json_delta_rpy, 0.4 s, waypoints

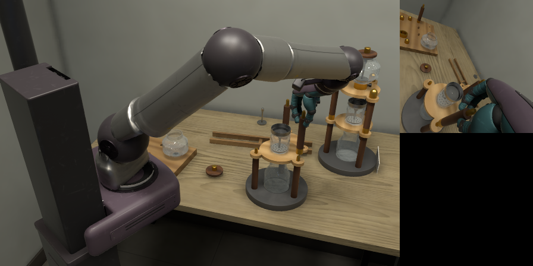R 519 -169 291, 4 1 -100, 35 94 2, 12, tips 15 32 124, 24 59 125, 6 59 126, -10 43 56, -22 42 51. Base. Camera -327 -701 848, 56 64 -52, 74 -68 -3

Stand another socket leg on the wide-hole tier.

{"arm": {"position": {"x": -1.0, "y": 0.1, "z": -9.1}, "rotation": {"roll": 0.0, "pitch": 0.0, "yaw": -0.1}, "grip": 0.00, "thumb": {"thumb_x": -0.2, "thumb_y": 14.2, "thumb_z": -4.3}, "index": {"index_x": -1.6, "index_y": -6.3, "index_z": -2.4}, "middle": {"middle_x": -0.4, "middle_y": -9.0, "middle_z": -4.0}, "ring": {"ring_x": -0.2, "ring_y": 0.2, "ring_z": -0.3}, "little": {"little_x": 0.4, "little_y": 0.1, "little_z": 0.1}}}
